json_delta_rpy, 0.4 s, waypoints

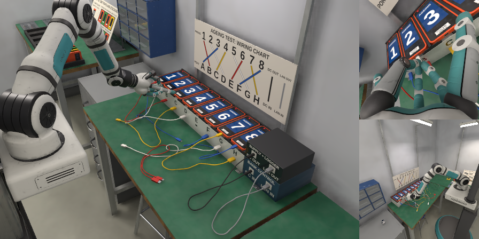R 659 400 111, 86 2 -50, -50 7 -86, 1, tips 0 -5 145, 101 -33 139, 7 8 148, -6 7 146, -102 -33 138. Base. Camera 29 -805 861, 43 70 -57, 85 -53 -1

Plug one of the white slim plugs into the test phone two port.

{"arm": {"position": {"x": 6.8, "y": 0.7, "z": 2.4}, "rotation": {"roll": 0.8, "pitch": -0.5, "yaw": 0.0}, "thumb": {"thumb_x": 0.0, "thumb_y": 0.0, "thumb_z": 1.0}, "index": {"index_x": 0.2, "index_y": 0.7, "index_z": 0.4}, "middle": {"middle_x": -4.0, "middle_y": -4.0, "middle_z": -3.0}, "ring": {"ring_x": 2.0, "ring_y": -1.0, "ring_z": -1.0}, "little": {"little_x": -2.9, "little_y": -1.0, "little_z": -2.5}}}
